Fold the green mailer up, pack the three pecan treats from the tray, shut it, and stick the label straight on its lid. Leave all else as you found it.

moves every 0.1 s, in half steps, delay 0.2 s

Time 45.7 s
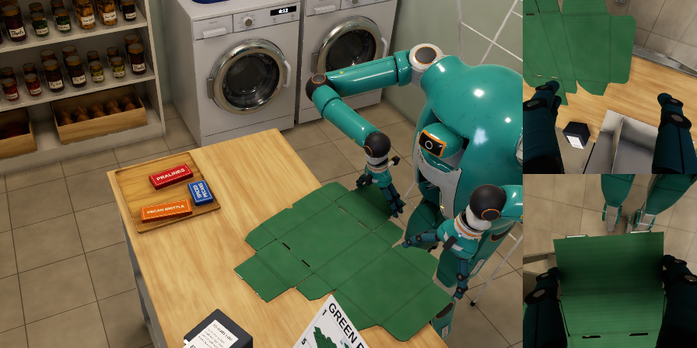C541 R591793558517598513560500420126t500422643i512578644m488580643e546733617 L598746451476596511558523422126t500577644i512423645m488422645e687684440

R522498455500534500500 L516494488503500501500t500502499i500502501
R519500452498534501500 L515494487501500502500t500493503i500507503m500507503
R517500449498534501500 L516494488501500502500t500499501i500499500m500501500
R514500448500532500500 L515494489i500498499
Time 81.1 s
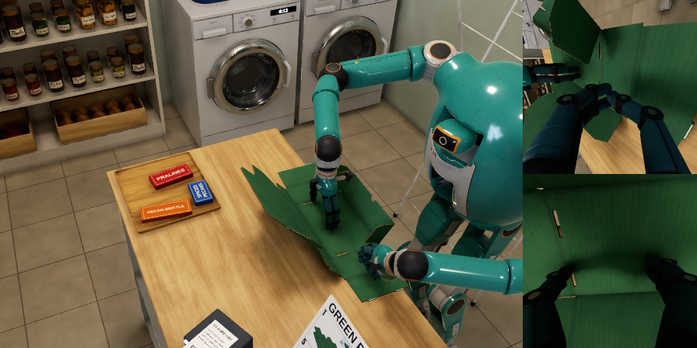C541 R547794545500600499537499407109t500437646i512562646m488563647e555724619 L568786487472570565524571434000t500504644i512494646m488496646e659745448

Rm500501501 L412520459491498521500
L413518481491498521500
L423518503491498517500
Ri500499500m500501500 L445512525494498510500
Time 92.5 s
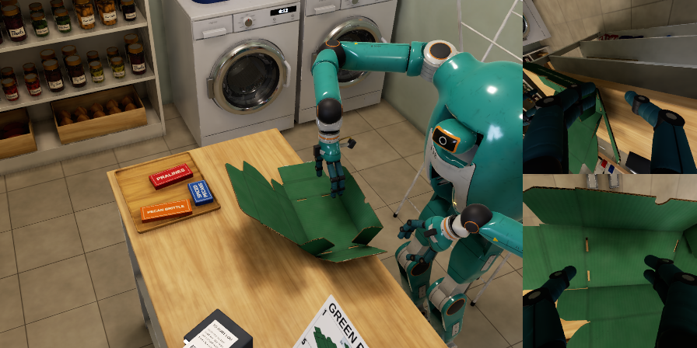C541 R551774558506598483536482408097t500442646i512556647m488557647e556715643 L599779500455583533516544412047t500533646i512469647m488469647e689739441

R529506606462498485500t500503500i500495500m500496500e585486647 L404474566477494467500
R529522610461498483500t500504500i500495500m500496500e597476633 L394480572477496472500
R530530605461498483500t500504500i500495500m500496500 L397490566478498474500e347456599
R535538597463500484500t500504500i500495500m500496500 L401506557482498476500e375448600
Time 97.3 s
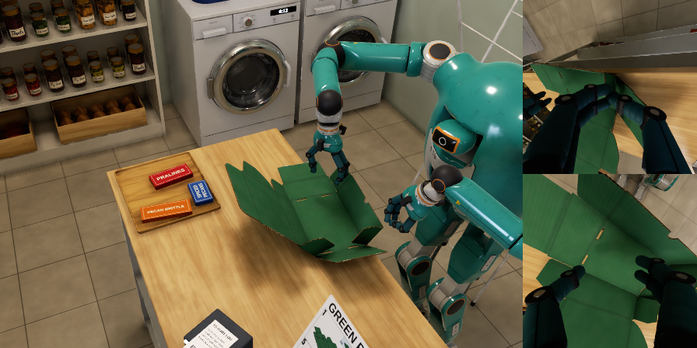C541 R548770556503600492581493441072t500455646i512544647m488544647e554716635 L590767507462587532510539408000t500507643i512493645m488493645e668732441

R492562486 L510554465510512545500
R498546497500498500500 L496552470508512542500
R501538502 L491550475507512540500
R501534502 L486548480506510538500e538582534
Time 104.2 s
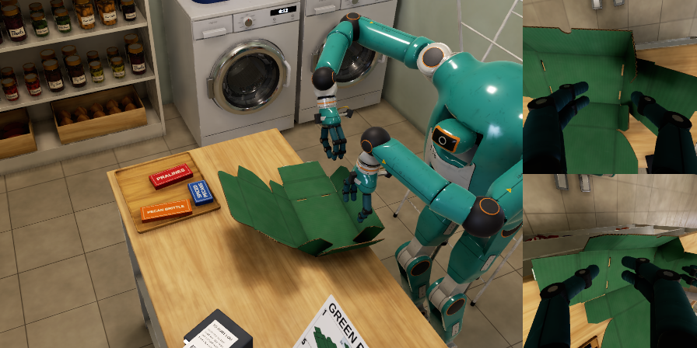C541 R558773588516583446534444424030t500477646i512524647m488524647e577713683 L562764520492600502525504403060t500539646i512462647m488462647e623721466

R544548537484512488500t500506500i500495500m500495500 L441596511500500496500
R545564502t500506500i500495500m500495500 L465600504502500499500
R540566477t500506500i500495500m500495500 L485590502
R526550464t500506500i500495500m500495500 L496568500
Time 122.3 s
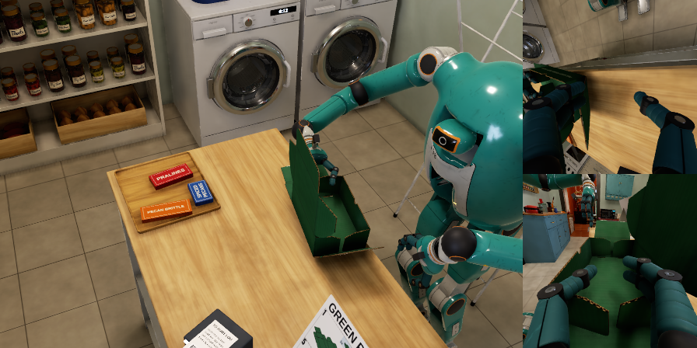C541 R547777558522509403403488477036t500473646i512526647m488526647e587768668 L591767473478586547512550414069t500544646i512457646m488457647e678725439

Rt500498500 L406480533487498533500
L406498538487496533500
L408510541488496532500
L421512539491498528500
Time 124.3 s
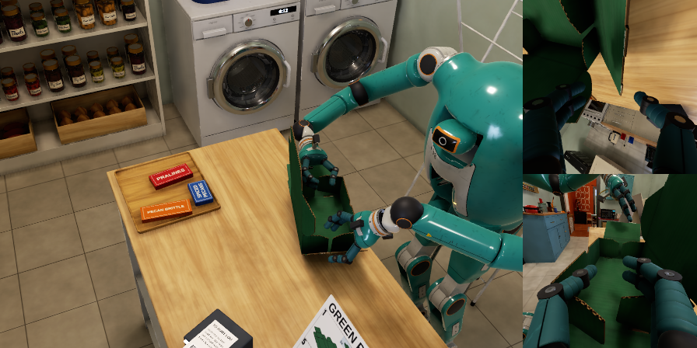C541 R547777558522509403403488477036t500473646i512526647m488526646e587768668 L546759483440574530496534406069t500544646i512457646m488457647e653732446

L554492446518504460500
L567492443519504452500
L570498448519504450500
L561504462517504453500
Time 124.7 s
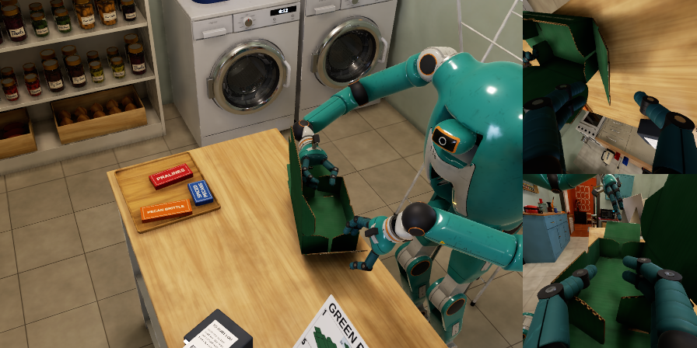C541 R547777558522509403403488477036t500473646i512526647m488525646e587768668 L558758475457582538502543410069t500544646i512457646m488457647e656728444

Rt500498500m500500501 L547508478513502463500
L528508489506500478500
R503516501 L510504497501500490500
hold
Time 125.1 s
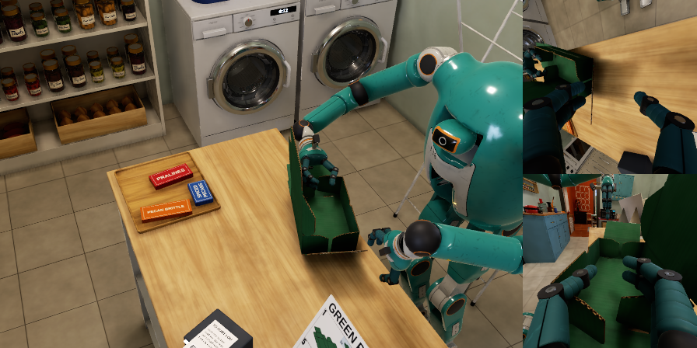C541 R547777558522509403403488477036t500473646i512526647m488526646e587768668 L572758467485585550516552416069t500544646i512457646m488457647e654725444

Rt500497500 L498502501
hold
hold
Rm500500499
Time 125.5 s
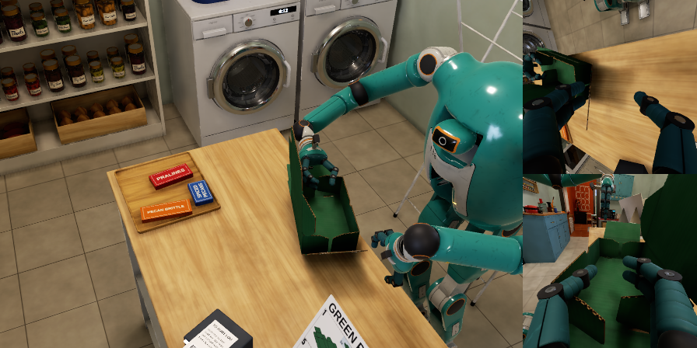C541 R547777558522509403403488477036t500473645i512526647m488526647e587768668 L574759467489586550518551416069t500544646i512457646m488457647e653725445

L499504498e502494499
hold
hold
hold
L476500498500508500500
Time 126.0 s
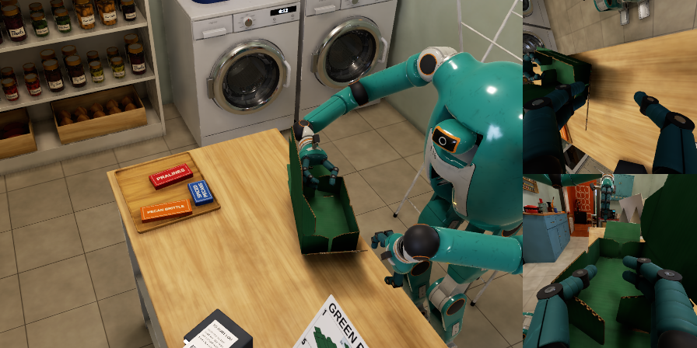C541 R547777558522509403403488477036t500473645i512526647m488526646e587768668 L574759467489586550519551416069t500544646i512457646m488457647e654724445

Rt500492500i500504500m500505500 L452502493500514500500
Rt500487500i500508500m500510500 L438516489500516500500
Rt500487500m500510500 L444534486500516500500
R503514501497500506500t500489500m500509500 L467546487500510500500
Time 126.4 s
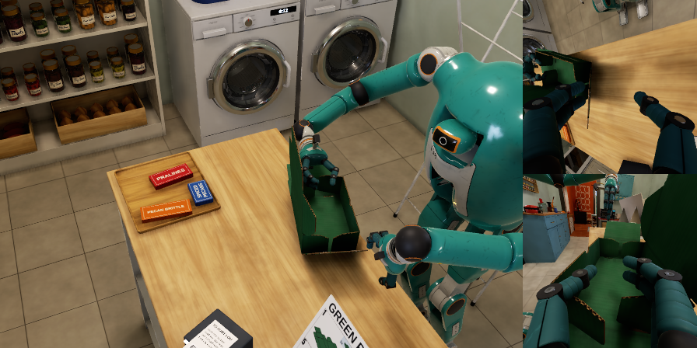C541 R547777558522509403403488477038t500472645i512527647m488527646e587768668 L569759466492586551514552416069t500544646i512457646m488457647e647723448

R503514501495500512500 L490550490498504501500
R503512501496502514500 L497548506
R503512501496502514500t500504500i500496499m500496500 L497544527500500500500
R503514501496500509500t500516498i500489498m500487499 L496542537503500501500
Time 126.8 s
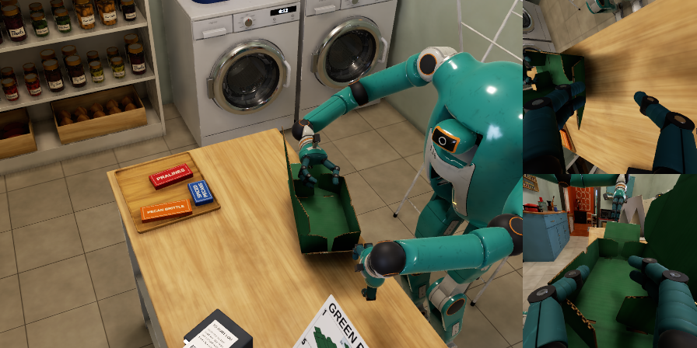C541 R547777558521509403404484477058t500461645i512534647m488538646e587768668 L562769463496586552507552415069t500544646i512457646m488457647e635726455

Rt500526494i500482496m500480497 L495538535
Rt500523493i500485496m500480496 L498522520
Rt500506498i500496499m500492498 L500508507
Rt500492503i500506502m500504501
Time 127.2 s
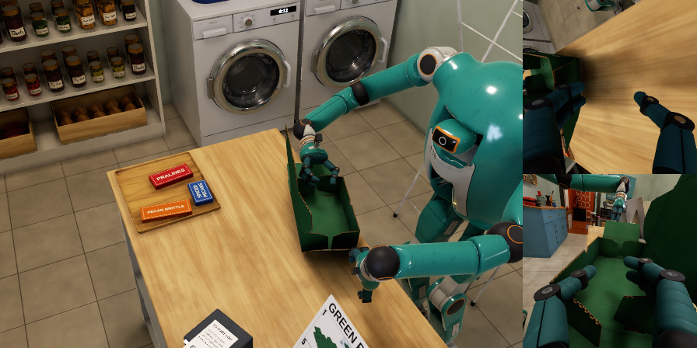C541 R547777558521510403405480478032t500477643i512524645m488528645e588768668 L561777470496585552507553415069t500544646i512457646m488457647e636731456

Rt500476507i500515504m500514504
Rt500472506i500514503m500517503
R502512499t500475503i500510501m500515502
Rt500481500m500510500
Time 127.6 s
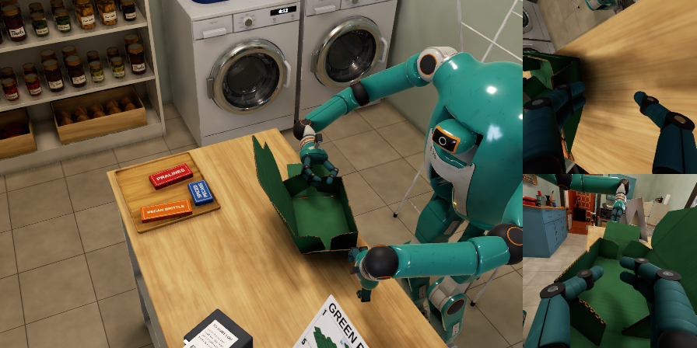C541 R547777558521509403405479478028t500479643i512524645m488524645e588769668 L561778471495585552507553415069t500544646i512457646m488457647e637732456

Rm500506500
Rt500493500
Rt500497500m500501500
Rt500501500m500499500
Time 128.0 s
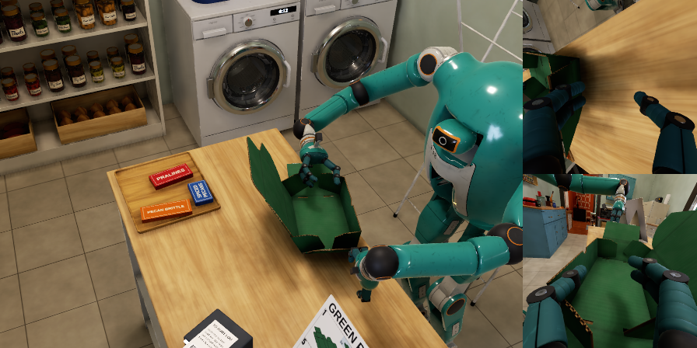C541 R547776558521510403405480478063t500456646i512534646m488539647e588768668 L561778471495585553507553415069t500544646i512457646m488457647e637732456

Rt500502500m500497500 L497492506
Rt500503500m500496500 L494474526495500499500
Rt500503500m500496500 L494458545490500499500e500476496
Rt500503500m500496500 L492454555487500498500e498472497
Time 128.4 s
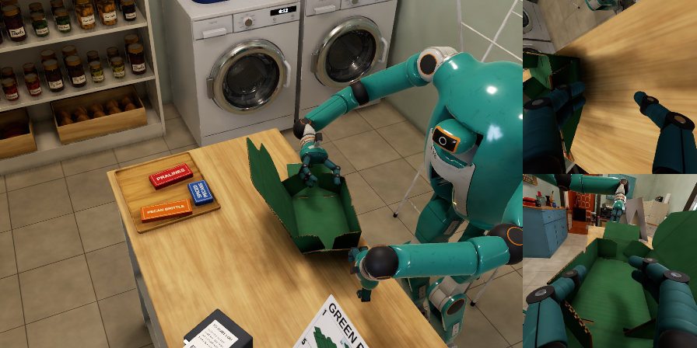C541 R547776558521510403405480478062t500458646i512534646m488539647e587768668 L561777471495585553507553415069t500544646i512457646m488457647e637732456

Rt500502500 L494460559486500499500
Rt500502499m500497500 L495468563486500499500
L493472564486500499500
L492480567486500499500
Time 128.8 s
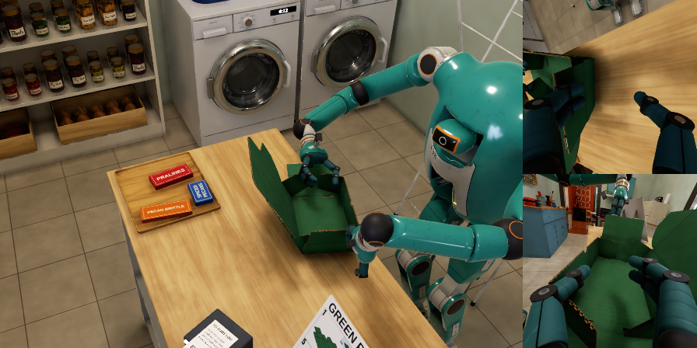C541 R547776558521510403405480478054t500464646i512534646m488535647e588768668 L560769483496590544507544411069t500544646i512457646m488457647e636727455

L494488561487500498500
L495496551492500498500
L497500534497500499500
Rt500497500
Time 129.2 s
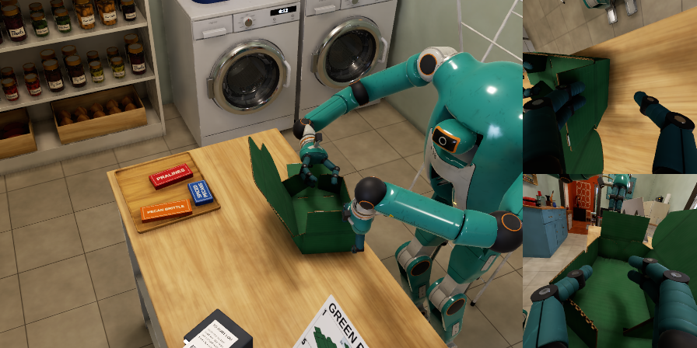C541 R547776558521510403405480478050t500466645i512534646m488533647e587768668 L559764496497594534508534406069t500544646i512457646m488457647e632724458

Rt500497501 L499500503m500499500
Rt500496501
Rm500500499 Lm500498500
hold
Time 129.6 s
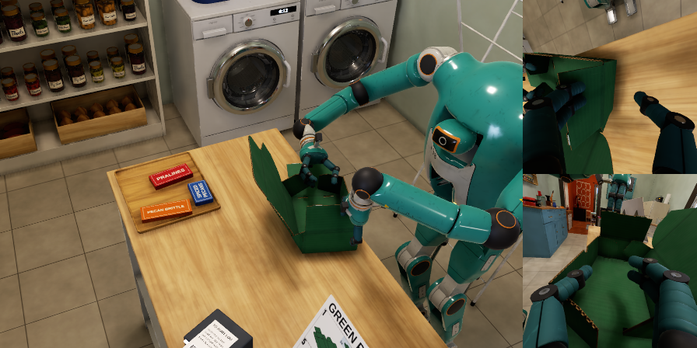C541 R547776558521510403405480478050t500466645i512534646m488533647e587768668 L558764501497594533508533406068t500544646i512458646m488458647e630724460

Rt500501500i500498500m500497499 Li500498500
R503516498497502499500t500510498i500493499m500493499
R505518497497504499500t500523493i500483496m500483496
R505518497497506499500t500533486i500473492m500473492 L498502501m500497500
R503518498498506497500t500530487i500474492m500474492
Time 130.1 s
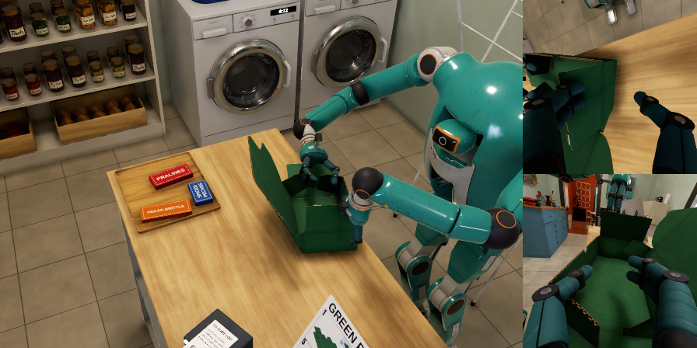C541 R547776558520510403404480478045t500469645i512532646m488531646e588768668 L558764501497594533508533406069t500544646i512458646m488458647e630724460

R503516498498506497500t500518492i500481494m500481494
R501514497498506497500t500505501i500492499m500492499
R501514497500504496500t500497505i500498502m500499502 Lm500497500
R501516497500504496500t500495506i500501503m500500503 Li500498501
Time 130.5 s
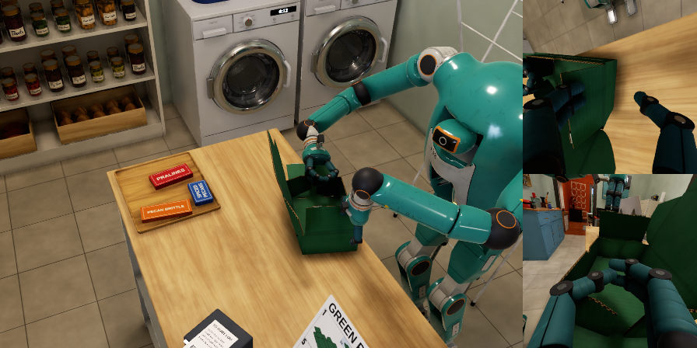C541 R548777558517509402403482482000t500501633i512506639m488505639e590769670 L558764501497594533508533406069t500544646i512457646m488458647e630724460

R503516498500504496500t500495505m500501502
R506516499500506496500t500497504i500499501m500498501
R506518499499506494500t500497503i500499501m500498501
R506518499499504494500t500498502i500498500m500497500
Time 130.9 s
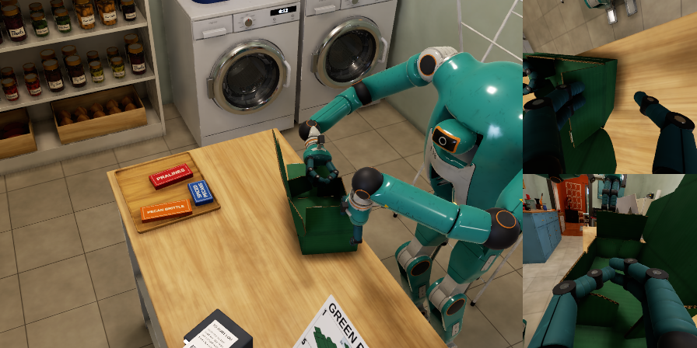C541 R548777557514509401402486485000t500498639i512507643m488507643e590769670 L558764501497594533508533406070t500544646i512457647m488457647e630724460

R506518499498504497500t500508497i500489496m500489496
R505518497498506497500t500518488i500480490m500480489 Li500499499
R505518497500506496500t500520486i500479489m500478488
R504518500500504496500i500480489
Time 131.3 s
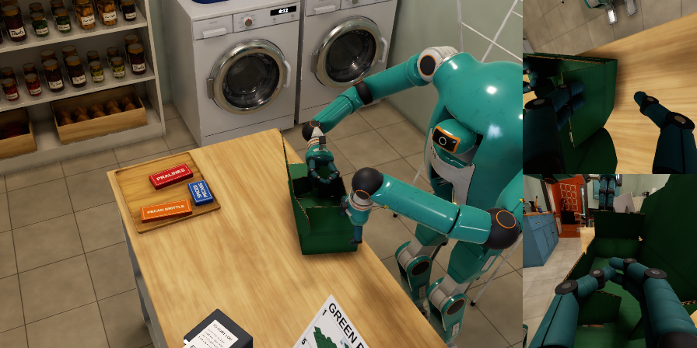C541 R549778557510509401401489489000t500500640i512506644m488505644e592769672 L558764501497594533508533406070t500544646i512457647m488456647e630724460

R504518500t500518488
R503518501499502498500i500482490 Li500501500
hold
Rm500481490 Lm500499500
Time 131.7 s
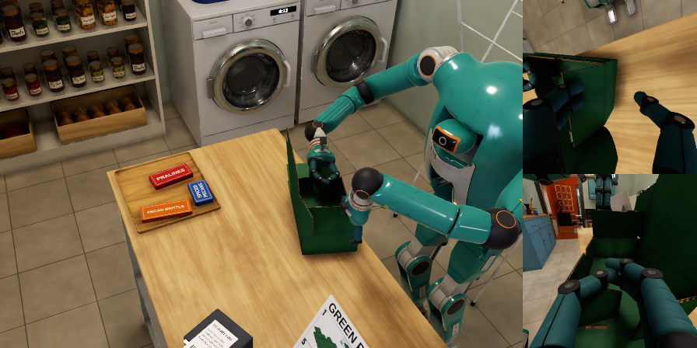C541 R549778556507509401401492492000t500503639i512502643m488501643e593769672 L558764501497594533508533406070t500544646i512456646m488457646e630724460

R502516499t500518487
R503516498497500499500i500481489m500481489
R502518496498498497500m500480489
R502518496 L495504512497500499500m500499501
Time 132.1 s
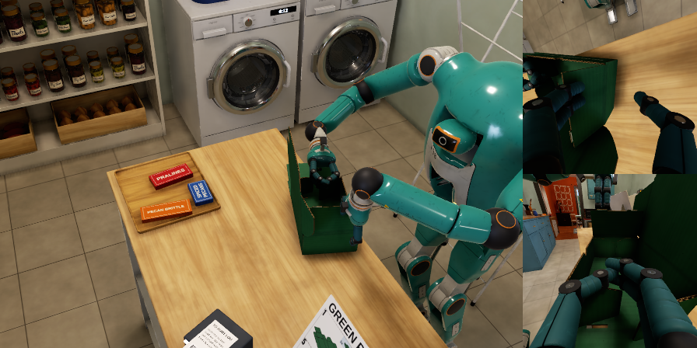C541 R549778557507509401401493492000t500504639i512502643m488501644e593769673 L558764501497594533508533406070t500544646i512457646m488457646e630724460

L489510529496500500500
L487518542493500500500
L491524544487500498500
L495530540483500498500m500497500
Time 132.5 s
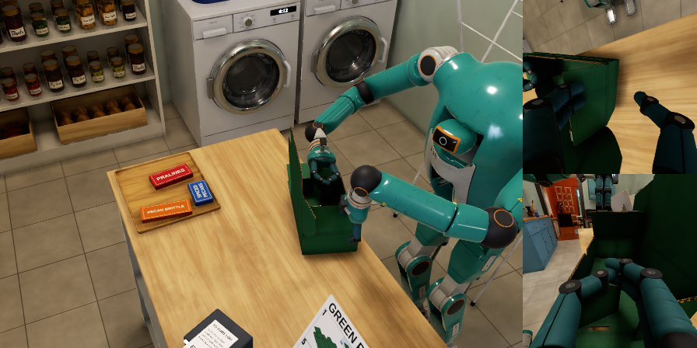C541 R550779556508509401401495491000t500504639i512501643m488500644e592769672 L557765503497595532508532405069t500544646i512457646m488458647e628724461

L497534534478500499500m500496500
L498536524480500498500m500495500e481496523
L497532515486500499500
L497522506491500501500m500496500
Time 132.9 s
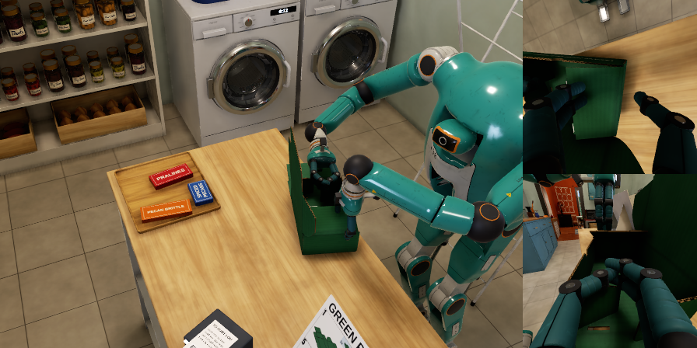C541 R550779556508509401400495491000t500504639i512501643m488500644e592770672 L556771512498598520508520402068t500544646i512458646m488459647e623725467

hold
hold
Li500499500
Rt500518487i500482490m500482489 Lt500499500i500500501m500501500
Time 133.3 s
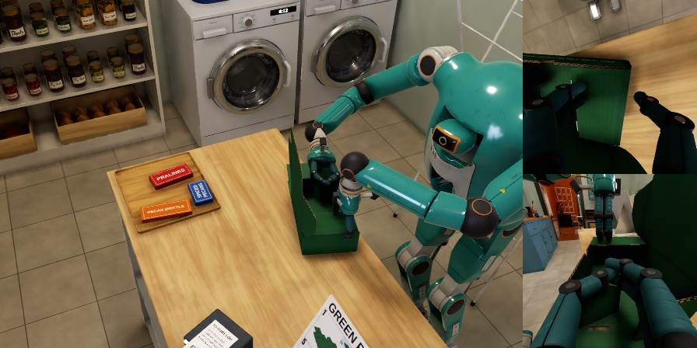C541 R550779556508509401400495491000t500504639i512501643m488500644e592770672 L556775514498599513508513401070t500544646i512458646m488455647e621725469

Rt500516489i500483491m500483490 L501504497497500499500t500497500i500502500
Rt500515490i500484492m500484491 L502506499495500499500t500492499i500506500m500506500
Rt500514491i500485492m500485492 L501510502493500500500t500484498i500513499m500512499
L500514504493500500500t500479496i500519498m500517498
Rt500514491i500485492m500485492 L498520501493500500500t500481495i500519497m500518497
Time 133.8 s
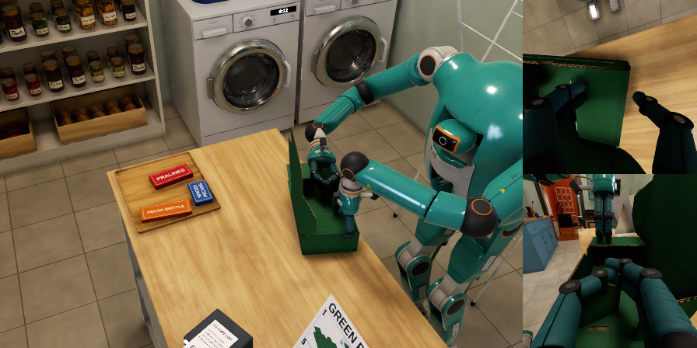C541 R550779556508509401400495491000t500503640i512502644m488500644e592770672 L556775514499599511509511401066t500541645i512458646m488456647e621725469

L498524501t500505502i500499501m500500501
Rm500486492 L499530503t500509503
Rt500514491 L499532503t500507503i500494502m500495502
L497526495t500501500i500497501
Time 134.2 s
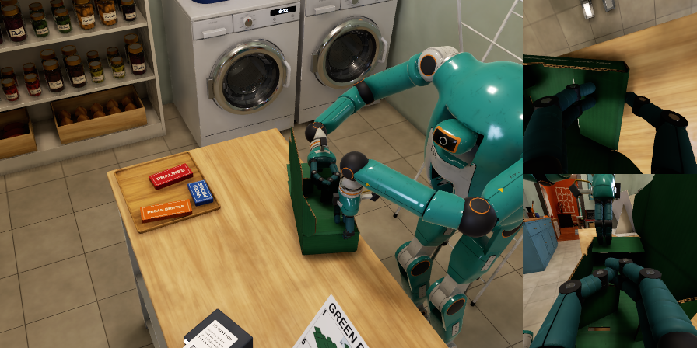C541 R550779556508509401400495491000t500503640i512502644m488500644e592770672 L556778513499600507509507401040t500529644i512472645m488472645e621725470

Ri500486492 L498522492t500497499m500499500
L499522491t500494499m500501500
L498520492t500498500i500501500
L499518491t500495499i500505499m500505499
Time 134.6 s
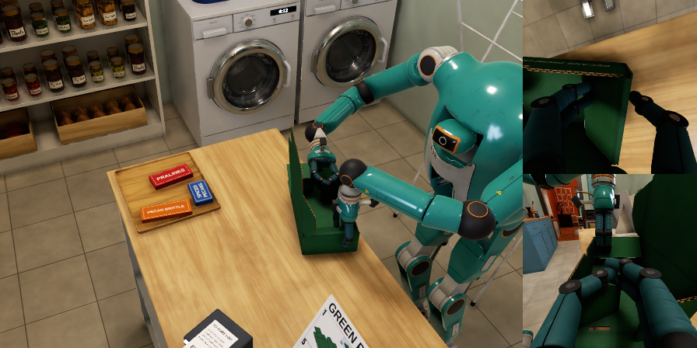C541 R550779556508509401400495491000t500503640i512502644m488500644e592770672 L556784513499600507509507401052t500535646i512466647m488466647e621728470

L499516491
L498514489t500495499i500506499m500506499
L498512489i500505500m500505500
L499516487495500499500t500497500i500505500
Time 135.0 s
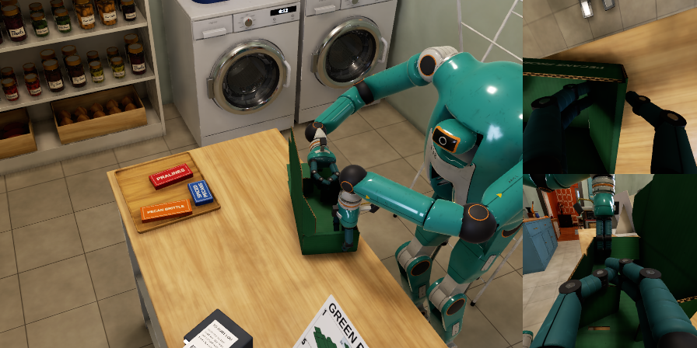C541 R550779556508509401400495491000t500503640i512502644m488500644e592770672 L557787511499600507508507401045t500530645i512468646m488468646e622730469

L499520487487500498500t500497500i500504500m500504500
Ri500486493 L499514491487500498500t500496500i500504500m500505500
Lt500495499i500505499m500506499
Lt500495499i500506499m500506499
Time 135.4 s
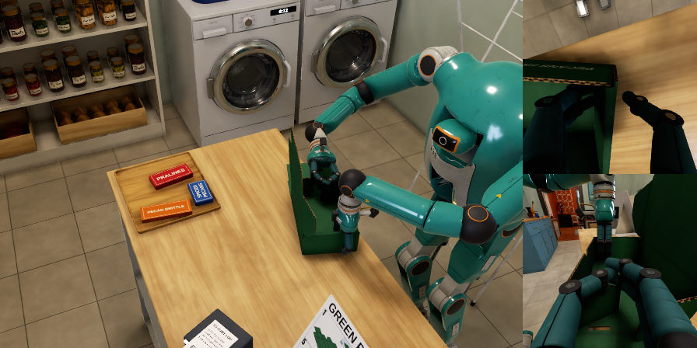C541 R550779556508509401400495491000t500503640i512502644m488500644e592770672 L557790508500600501508501400036t500525645i512473646m488472646e622730470

Lt500494499i500507499m500507499
L499502498t500494499i500507499m500507499
Lt500494499i500507499m500507499
Lt500494499i500508499m500508499
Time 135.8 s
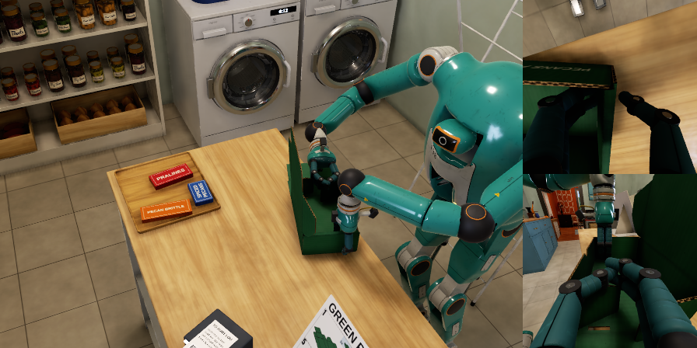C541 R550779556508509401400495491000t500503640i512502644m488500644e592770672 L557791508500600500509500400026t500520644i512476646m488476646e621730470

Lt500494498i500508498m500508498
Lt500494498i500508498m500509498
Lt500494498i500509498m500509498
Lt500494499i500509498m500509498
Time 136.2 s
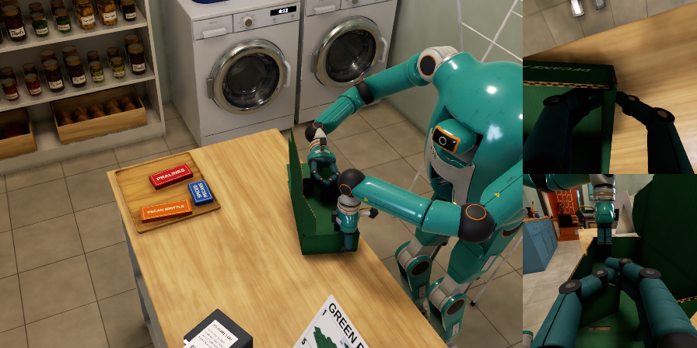C541 R550779556508509401400495491000t500503640i512502644m488500644e592770672 L557791508500600500509500400013t500513642i512482645m488482645e621730470

Lt500493498i500508498m500508498
L497498499505500501500t500492498i500508498m500508498
L499496498510500501500t500491496i500509497m500510497
L499496498514500501500t500490495i500510496m500511496
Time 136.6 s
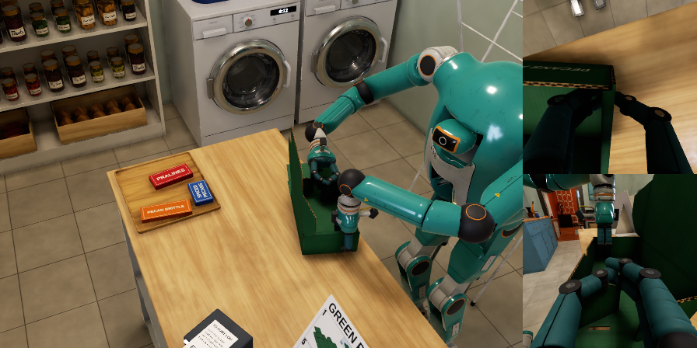C541 R550779556508509401400495491000t500503640i512502644m488500644e592770672 L557791508500600500509500400005t500509642i512487645m488487645e622730470

L498494497514500501500t500489495i500512496m500512496
L498494497514500501500t500488494i500512495m500513495
L498494497514500501500i500513495
L498496497514500501500t500487494i500514494m500515494
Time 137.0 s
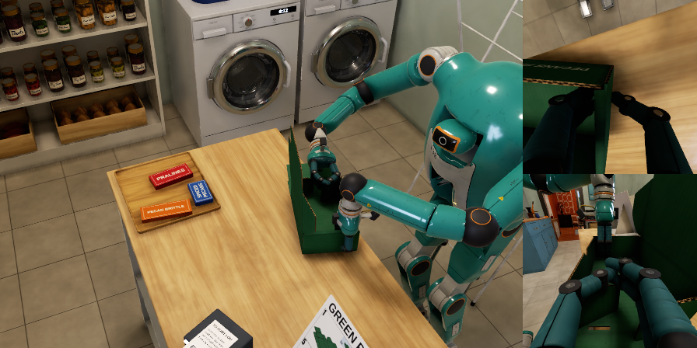C541 R550779556508509401400495491000t500503640i512502644m488500644e592770672 L557790508499600509509509401004t500508642i512487645m488487646e624732468

L498496497513500502500
L498496497512500500500t500486493i500516493m500516493
L501496497512500500500t500485493i500517493m500517492
hold
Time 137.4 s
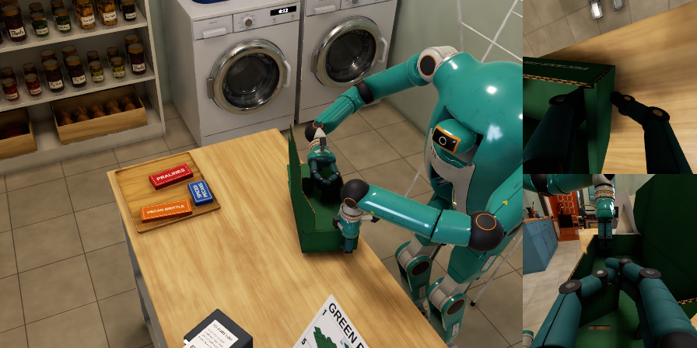C541 R550779556508509401400496491000t500503640i512502644m488500644e592769672 L557789508498598519508519402003t500508642i512487646m488487646e626733466

Lt500484492i500518492m500519491
Lt500484491i500519491m500520491
hold
R501516497
